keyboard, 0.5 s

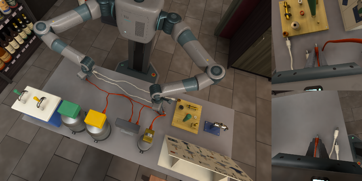R -345 1063 623, -30 94 14, 60 7 80, 15. L 227 1065 366, 30 94 -14, -36 -2 -93, 15. Base. Camera 1081, 4 90 44, 100 -4 0

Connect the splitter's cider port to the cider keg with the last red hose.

R> d1 r59 s7 k1 q8 x15 L> a6 r28 w28 e9 j1 x15
